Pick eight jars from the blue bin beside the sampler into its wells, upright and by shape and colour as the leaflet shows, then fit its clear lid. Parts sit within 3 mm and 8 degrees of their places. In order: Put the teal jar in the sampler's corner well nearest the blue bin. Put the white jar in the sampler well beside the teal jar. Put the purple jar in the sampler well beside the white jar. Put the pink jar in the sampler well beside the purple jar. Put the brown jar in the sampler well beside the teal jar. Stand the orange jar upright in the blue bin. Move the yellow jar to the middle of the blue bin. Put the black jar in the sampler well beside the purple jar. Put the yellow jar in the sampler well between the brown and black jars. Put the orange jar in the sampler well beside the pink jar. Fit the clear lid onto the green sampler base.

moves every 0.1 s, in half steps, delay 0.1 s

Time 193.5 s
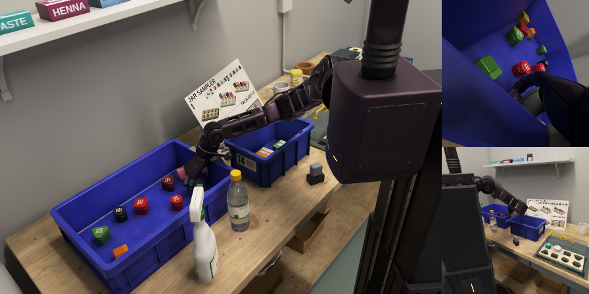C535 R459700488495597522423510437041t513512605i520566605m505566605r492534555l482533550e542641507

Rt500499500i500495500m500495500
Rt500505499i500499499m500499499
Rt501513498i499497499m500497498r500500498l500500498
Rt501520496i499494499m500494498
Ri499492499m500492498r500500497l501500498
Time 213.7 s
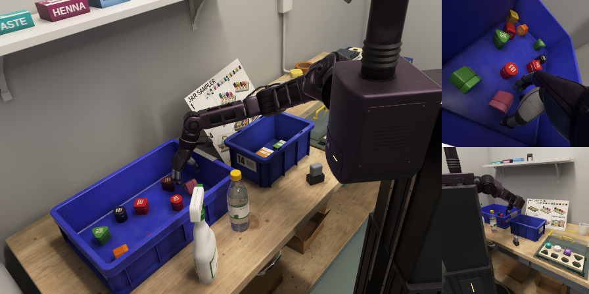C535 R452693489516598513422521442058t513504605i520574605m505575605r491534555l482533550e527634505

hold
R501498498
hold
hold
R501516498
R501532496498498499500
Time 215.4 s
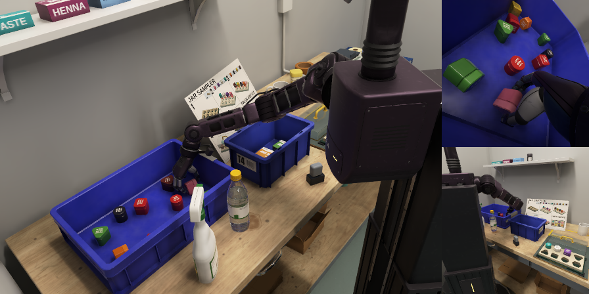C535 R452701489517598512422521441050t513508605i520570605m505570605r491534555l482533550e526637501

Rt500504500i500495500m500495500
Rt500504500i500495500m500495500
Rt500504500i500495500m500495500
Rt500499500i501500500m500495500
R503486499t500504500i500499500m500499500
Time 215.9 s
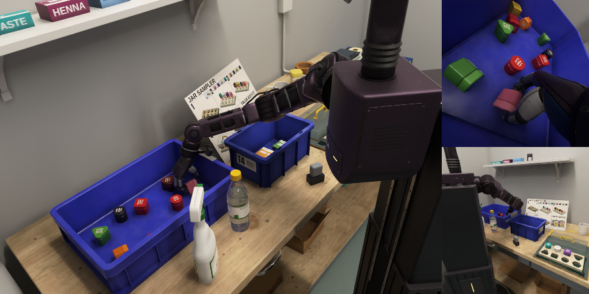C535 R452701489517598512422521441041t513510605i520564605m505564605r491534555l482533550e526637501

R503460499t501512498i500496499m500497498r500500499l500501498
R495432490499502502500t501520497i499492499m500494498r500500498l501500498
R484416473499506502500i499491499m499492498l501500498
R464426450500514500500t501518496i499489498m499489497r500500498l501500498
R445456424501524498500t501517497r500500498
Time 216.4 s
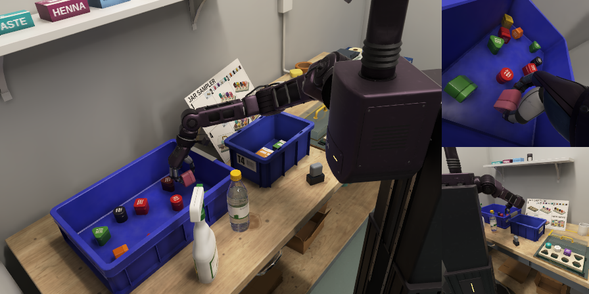C535 R450687485516598511420520444038t513514604i520564606m505564605r491534553l482533548e526634505

R434480408500536500500r500500498l500500498
R433494405502544501500r500500498l500500498
R439500412502550501500
R446504423501552503500t501519496r500500498l500501498
R453512433499552502500
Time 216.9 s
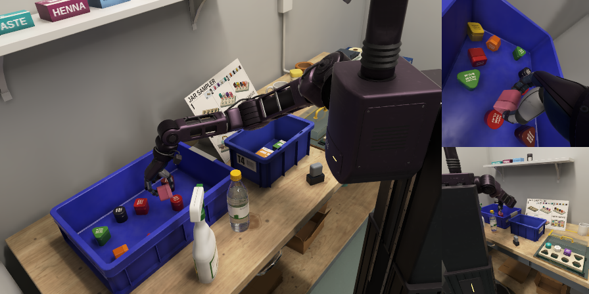C535 R433683462520598505405521478038t513513604i520563605m505563605r492534550l482533545e511636489

R459520440499552502500r500501498
R468532451502552501500
R476544464502552501500
R488554479502542501500
R497558490501522503500r500501499l500501499
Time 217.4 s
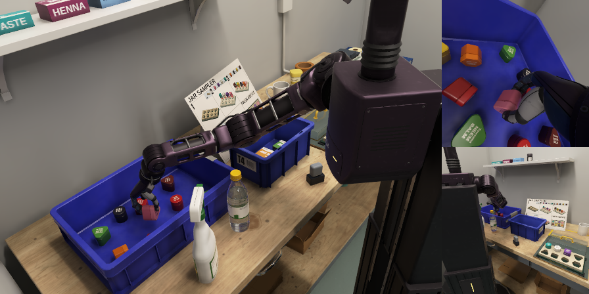C535 R423691449520598495405521524038t513513604i520563605m505563605r492535548l482534544e502637469

R503546499
hold
R503504499500500500500
hold
hold
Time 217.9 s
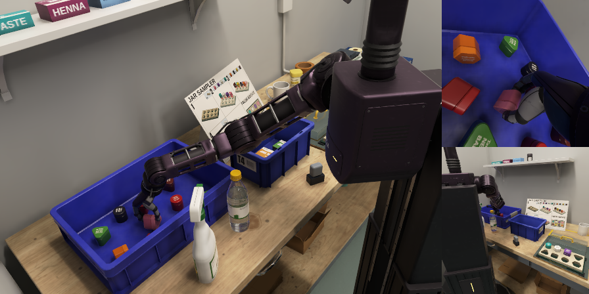C535 R423699449519598494407520529038t513513604i520563605m505563605r492536547l482535543e501639464

R503500499
R503506499
R503510499
R501508496
R503508497
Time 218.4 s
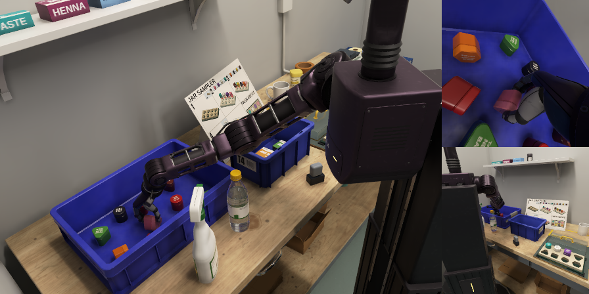C535 R423700449519598494406520529038t513513604i520563605m505563605r492536547l482535543e501639463

R503498499t501519496m500491498
hold
hold
hold
hold
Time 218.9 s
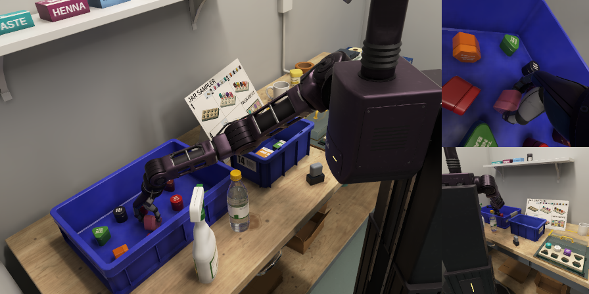C535 R423700449519598494406520529038t512513604i520562605m505563605r492536547l482535543e501639463

hold
Rt500512499i499495500m500495499
Rt500502500i500499500m500499500
Rt500498500i500502500m500502500
Rt500497500i500504500m500504500
Rt500493500i500508500m500509500r500500501l500500501
R501498496i500508500m500508500r500499504l500500502
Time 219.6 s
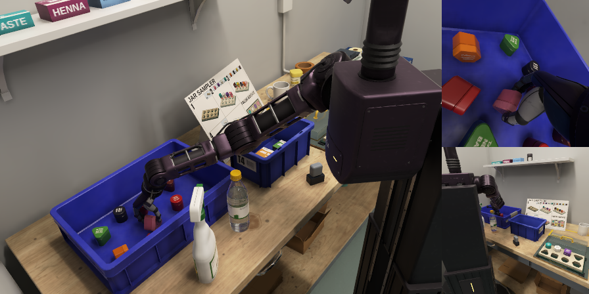C535 R423701449519598494406520529044t512509604i520566605m505566605r492536547l482535543e501639463

Rt500497500r500499503l500499502
Rr500498503l501498505
R503486499r500498503l500499503
R503458499
R494432504504498506500r500500502l500500501
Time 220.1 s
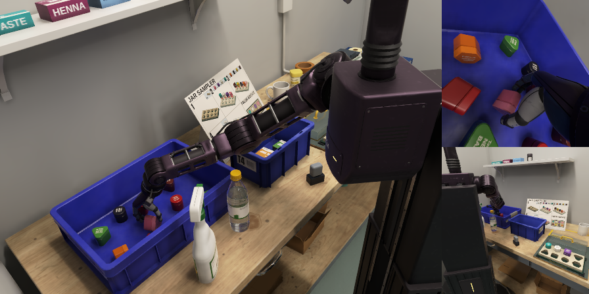C535 R423698449519598494406520529055t512505604i520573605m505573605r492533553l482533548e501639463

R477420518511496518500r500501503l501499502
R459424528516492533500r500501502
R448446535521486543500
R444464534524480546500l500500501
R449468527526474547500
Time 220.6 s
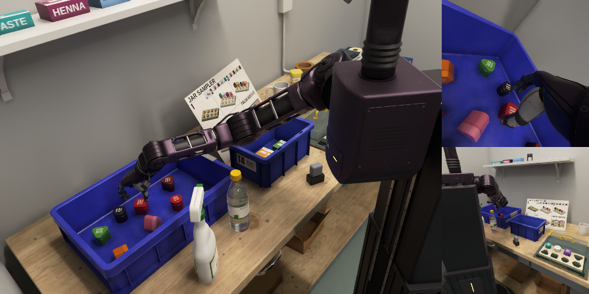C535 R413681456493599508403492522055t512505604i520573605m505573605r492534555l482533550e502637471

R456468517524468546500
R467470504524464542500
R478474497523458537500
R488480485523454533500
R501488479522452529500
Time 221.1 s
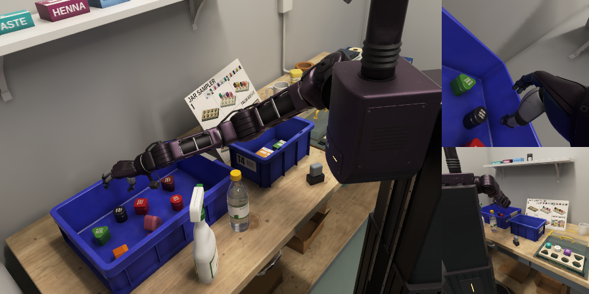C535 R401673459452586519412455485055t512505604i520573605m505573605r492534555l482533550e505638477

R513498475520448522500
R525508470520444515500
R536518470520444509500
R548530470520444503500
R561542476521444494500
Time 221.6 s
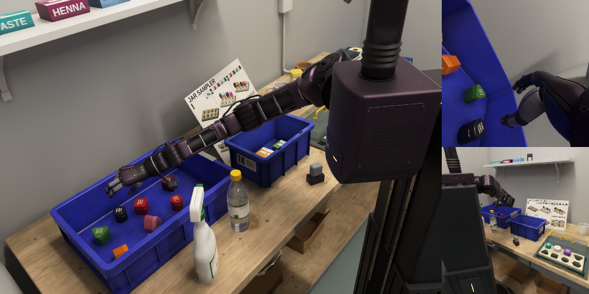C535 R406675451433574505440450438055t512505604i520573605m505573605r492534555l482533550e508635487

R573552485521446488500
R582560494520448484500
R576566500518454483500
R554566503513470486500
R527554501507484492500
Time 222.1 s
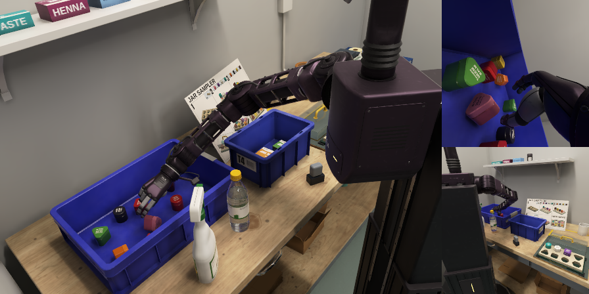C535 R425690449442581490471469410055t512505604i520573605m505573605r492534555l482533550e507624494

R511530499
hold
hold
hold
R503516499500502500500
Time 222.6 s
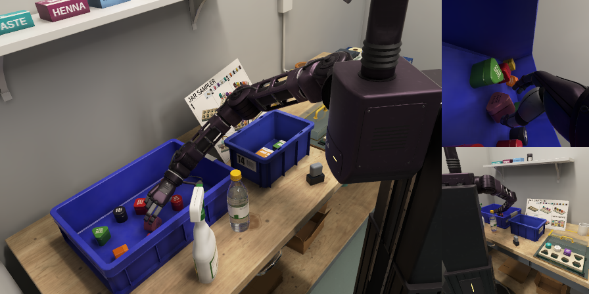C535 R427696449445583489474471408055t512505604i520573605m505573605r492534555l482533550e506626492

R504534501500504500500
R504534501
R504526499
R503518499
R503512499
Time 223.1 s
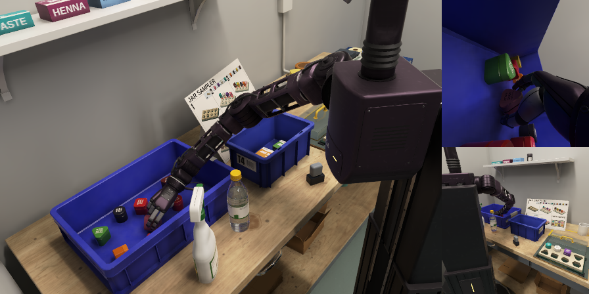C535 R427703450445583490473471408055t512505604i520573605m505573605r492534555l482533550e506631488

Rt501500500
hold
Rt503499500
hold
Rt504499500
R501504498
Rt505498501
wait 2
Rt506498500
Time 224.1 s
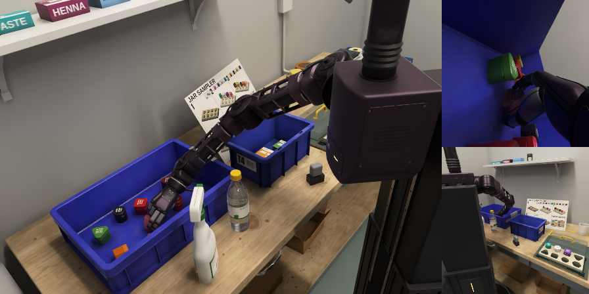C535 R428704449445583490473471408054t510506605i520573605m505573605r492534555l482533550e506632487

hold
Rt507498500
Rt507497500
Rt504504500i500495500m500495500
Rt502505500
Ri500495500m500495500
Rt502505500i500495500m500495500
Rt502505500i500501500m500495500
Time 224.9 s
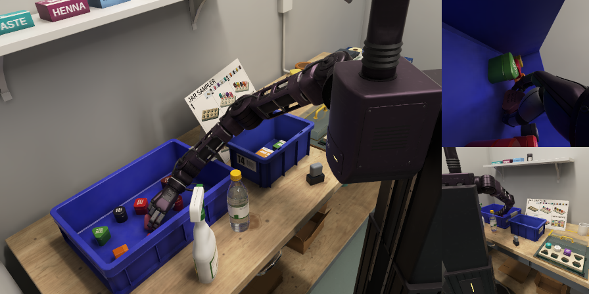C535 R428704450445583490473471408047t510509604i520569605m505568605r492534555l482533550e506632487

Rt502500500i500501500m500498500
Rt503507500i500497500m500498499l500500499
Rt503514499i499492499m500494498r500500498l500500498
Rt503519498i499490499m500491498l501500498
Rr500500497l501500498
Rt503519497i499490499m500490498l501500498
Rr500500498
Rr500500498l500500498
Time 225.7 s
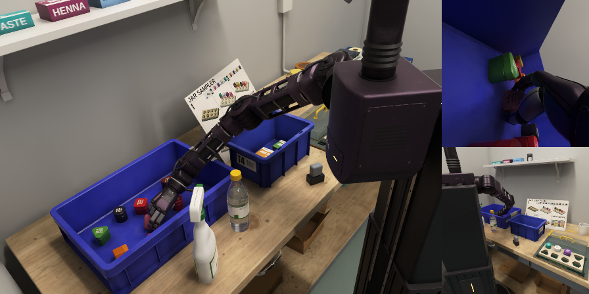C535 R428704450445583490473471408042t510512604i520567605m505566605r492534552l483533547e507632487

hold
Rr500500498l500500498
R501500496501500498500
R499484496500504494500t504519497r500500498l500501498
R499470496499512489500
R499470497496526480500
R499480497491536470500t501519497i500490499r500501499l500501499
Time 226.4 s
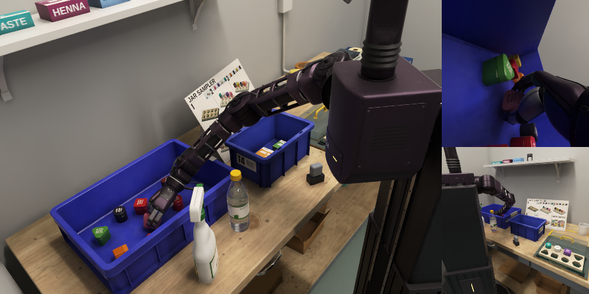C535 R427701449448585492468472410042t512512604i519566605m505565605r492534549l482534544e506629489

R495484496487540464500
R494488494482540464500
R493490496479542468500
R494490498476542471500r499501499l500501500
R494488498474544472500
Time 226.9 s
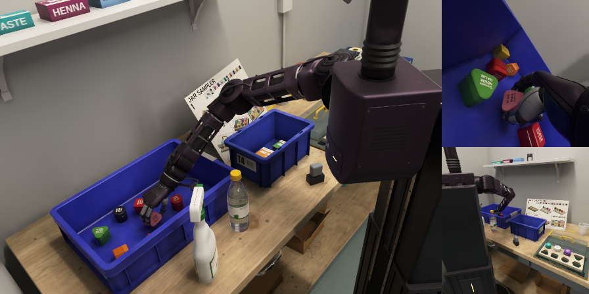C535 R427698449474596494430477432042t512511605i520566606m505565605r492534548l482535543e500618489

R494488498472544476500
R495492496471542480500
R495492496468542483500
R495492496465542484500
R494494498464542488500t500519497i499491499m500492498r500501500
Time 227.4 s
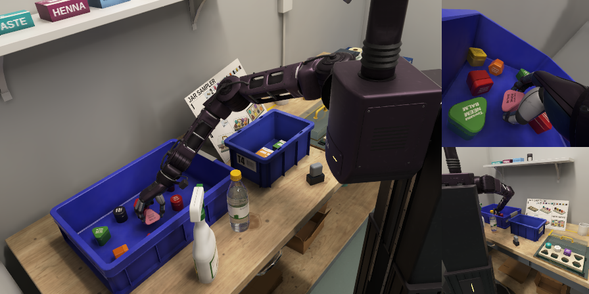C535 R425696448490596474406482471042t511512604i520566606m505565605r491535547l482535543e498616487

R495494496465544490500
R495492496465544492500
R493492496463544496500
R492494493463544498500
R490502492463544498500
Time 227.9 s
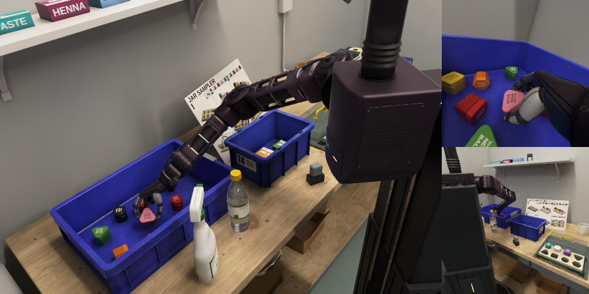C535 R423694446483584448402490515041t510512604i520566606m506565605r491536547l482536543e506627491

R490508492464542500500t503519497m499491498
R495520496472534501500
R501526498482522502500
R501518496
R501506498497504501500t503516497i499492498m500492498
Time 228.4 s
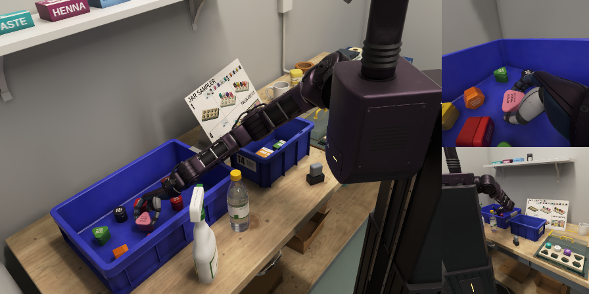C535 R420697445465568435412500548041t510512604i520566606m505565605r491536547l482536543e515643484

R501500498t503513498i499494499m500494499
Rt502513498
Rt501516497i500492499m500492498
R501502496t501518497i500491499m500491498
R501506496t501519497i499490499
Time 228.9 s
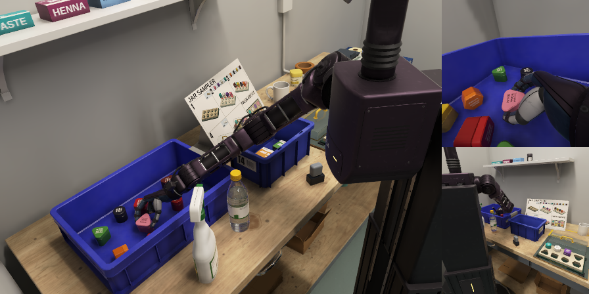C535 R420698445464567435413500549042t511512604i520567605m505566606r491536547l482536543e515645483

R503508499
R503506499
R503506499
R503508499
R501498498
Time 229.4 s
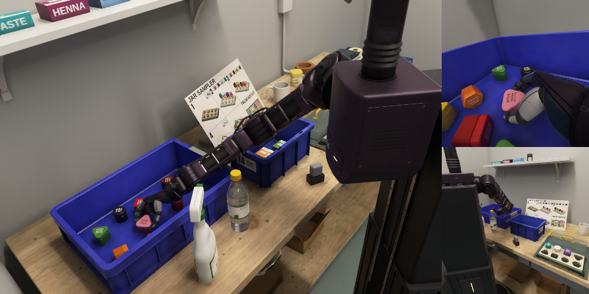C535 R420700445463567435413500549041t511512604i520567605m506566605r491536547l482536543e515645482

hold
hold
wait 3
Rt501509499i500495500m500495499
Rt499500500i500499500m500499500
Rt500498500i500502500m500502500
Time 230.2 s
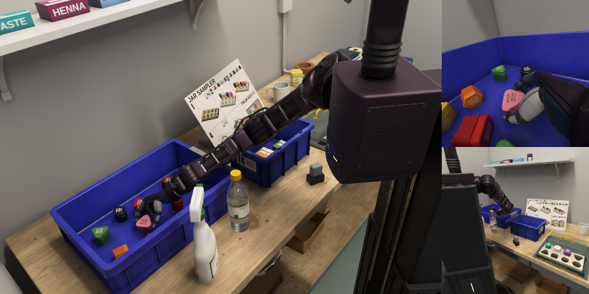C535 R420700445464567435413500549042t511512604i520567606m506566606r491536547l482536543e515645482

Rt500496500i500504500m500504500
Rt501491500i500511500m500511500r500500501l500500501
Rr500499504l500498504
Ri500505500r500499503l500499503
Rt501498500m500501499r500499505l501498504
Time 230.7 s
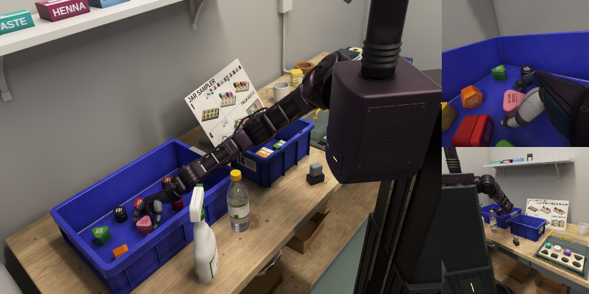C535 R420700445464567435413500549062t512502604i520578606m506576606r491535550l482534545e515645482

R501486498503498499500t501500500i500499500r500500503l500500502
R501466498505496497500
R499458496514486496500r500500502l500500501
R500466494525472494500
R497472495535464491500
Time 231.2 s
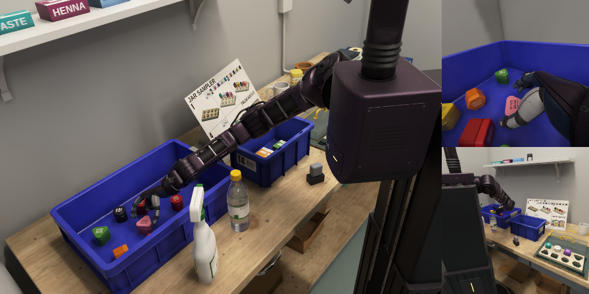C535 R420694444470573438409499542062t512502604i520577606m506576605r492535554l482534548e513641486

R497476495539462492500r500499501l500500501
R499476496540462495500
R499474496541462497500
R497476495542462501500l501500501
R496484492541462503500l501499501
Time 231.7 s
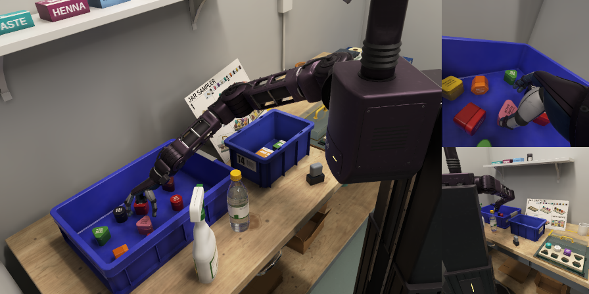C535 R420688445491592462401493508062t512502604i520577606m506576605r492534555l481533549e501622489

R498496493540464507500
R498508493541464510500e480480478
R501516492535468510500
R502520494525476508500
R504516495513486506500
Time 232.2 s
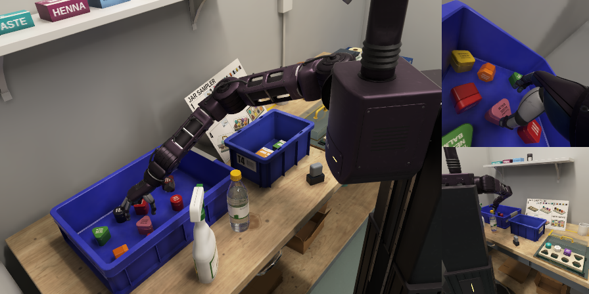C535 R419690444491599493404489473062t512502604i520577606m506576605r492534555l482533550e495615484

R504508499
R503500499
hold
hold
hold
Re511520504
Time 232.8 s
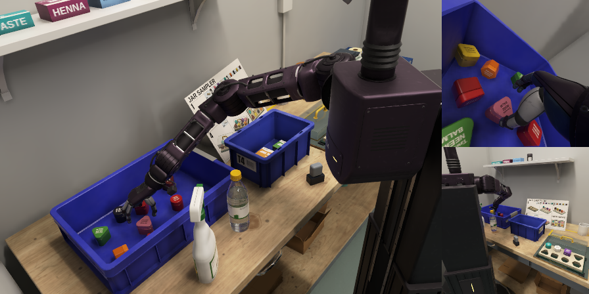C535 R419692444489599496406488469062t512502604i520577606m506576605r492534555l482533550e495616482

Re519536506
Re520542505
Re520540503
Re519538500
Re518538496
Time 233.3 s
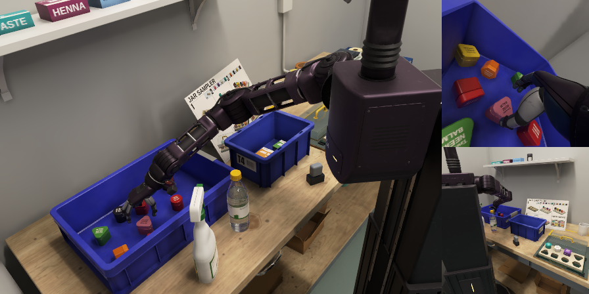C535 R419692445489599496406488469062t512502604i520577606m506576605r492534555l482533550e499624483

Re520538492
Re519538487
Re520538486
Re519538481
Re517534482
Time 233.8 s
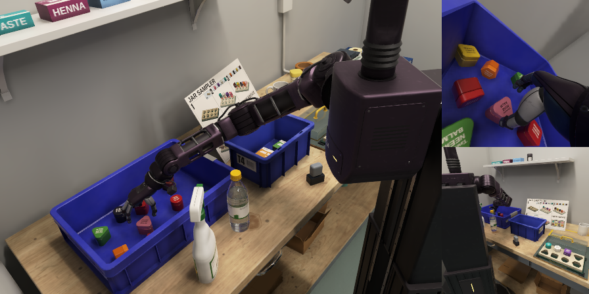C535 R419692445489599496406488469062t512502604i520577606m506576605r492534555l482533550e504634481

hold
hold
hold
hold
R503516499502494501500
R503532499502488501500
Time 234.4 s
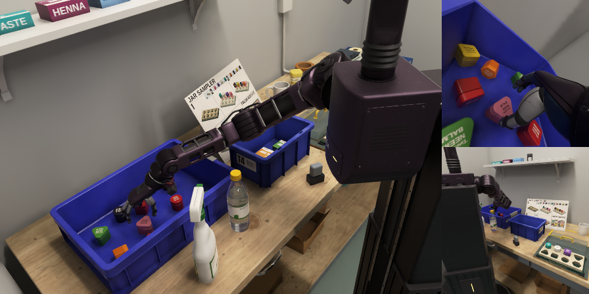C535 R419692444489599496406488469062t512502604i520577606m506576605r492534555l482533550e506638479

R502532501
R502524501499496502500
R503516499
R503510497
hold
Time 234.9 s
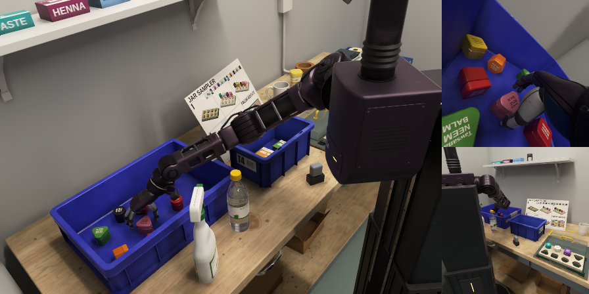C535 R419699445488599496408487463062t512502604i520577606m506576605r492534555l482533550e506639476

R503502499
hold
hold
Rt500505500i500497499m500495500
hold
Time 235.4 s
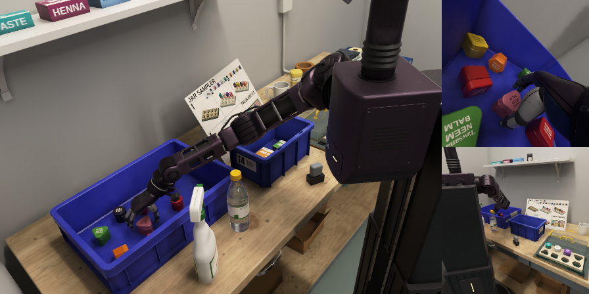C535 R419700445488599496408487463062t512502604i520577606m506576605r492534555l482533550e506640475

Rt500505500i500496500m500495500
R501498498t500505500i500494500m500495500
Rt500505500i500494500m500495500
Rt500504500i500495500m500495500
Rt500504500i500495500m500495500
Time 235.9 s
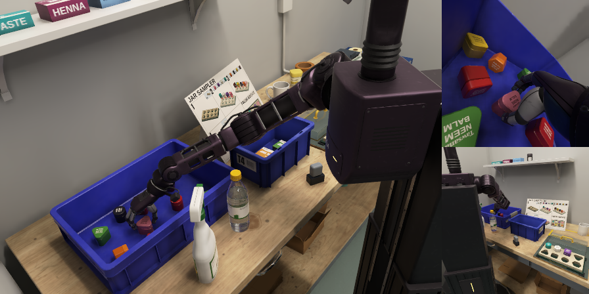C535 R419700445488599496408487463046t513510604i520568605m506568605r492534555l482533550e506640475

Rt500504500i500495500m500495500
R503492499t500499500i500495500m500501500
R503466499t500504500i500499500m500499500
R505436504499502502500t501512499i499497500m499496499r500500498l500500498
R513408523490506509500t501519497i499494499m499492498
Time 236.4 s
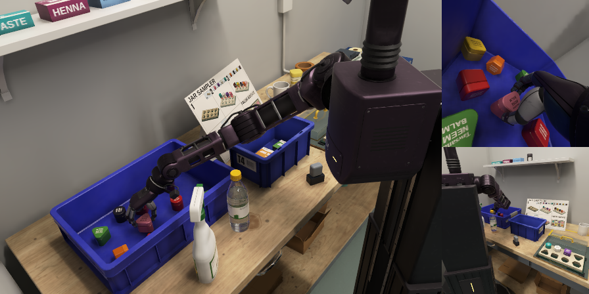C535 R419695445488599496408487463042t512510605i520565605m506566605r492534555l482533550e506639477

R523392546481512519500t501519497i499492499m500491498r500500497l501500498
R537394572473518529500t501519496i499489498m500489497l501500498
R548410588469522534500r500500498
R560424598473526535500r500500498l500500498
R568438599479528531500m500490498r500500498l500500498
